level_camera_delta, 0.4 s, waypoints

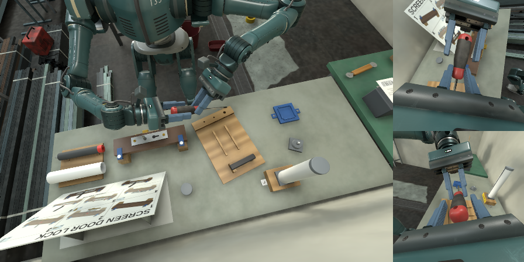R -57 499 282, 92 29 25, 35 -38 -85, 56. L -16 508 294, -57 63 -52, -36 38 85, 26. Base. Camera 740, -3 92 38, 100 3 0

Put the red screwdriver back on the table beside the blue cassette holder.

R420478484500500500500 L507502500501499500474 B500500500
